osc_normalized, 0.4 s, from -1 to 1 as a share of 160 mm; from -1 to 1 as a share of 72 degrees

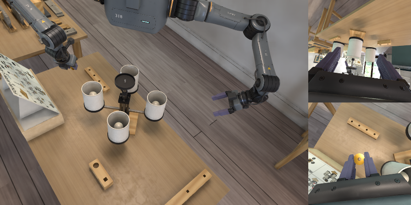R 267 -273 320, -49 -1 -87, -3 100 0, 25. L 312 499 310, 7 -78 -62, 100 9 0, 94. Base. Camera 1064 212 1145, -63 -2 -77, -18 98 12

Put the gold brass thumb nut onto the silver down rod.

[0.062, 0.240, 0.590, 0.000, 0.000, 0.077, 1.00, 0.000, 0.000, 0.000, 0.000, 0.000, 0.000, -1.00, 0.000, 0.000, 0.000]
